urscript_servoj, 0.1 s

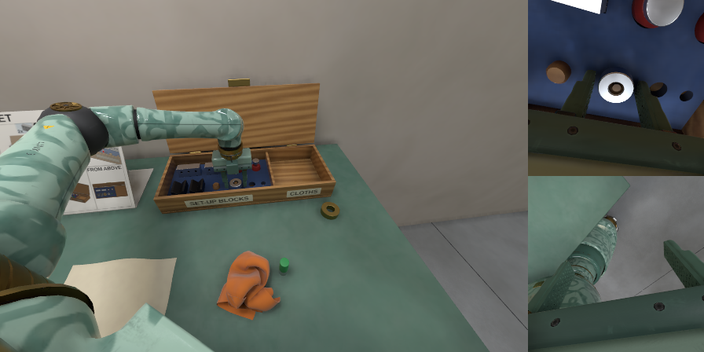R joints 140 74 -102 139 162 -124 110, 298 -285 1107, 0 0 -100, 0 -100 0, 110. L joints 97 53 -101 93 116 -92 101, 516 314 897, -1 0 -100, 55 -84 0, 49. Torso joints 304. Base. Head 26 43. Camera 154 36 1345, 66 32 -68, 43 -90 0
servoj([2.4468, 1.2910, -1.7828, 2.4331, 2.8244, -2.1579, 1.9149]) # right
rq_move(0) # right
servoj([1.6869, 0.9237, -1.7704, 1.6180, 2.0294, -1.6129, 1.7595]) # left
rq_move(141) # left
set_torso([0.304])
set_base([0.000, 0.000, 0.0000])
set_head([0.4487, 0.7498])

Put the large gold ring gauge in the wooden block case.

servoj([1.7181, 0.9291, -1.7665, 1.6273, 2.0623, -1.6482, 1.7745]) # left
set_base([0.000, 0.000, -0.0005])
set_head([0.4463, 0.7494])
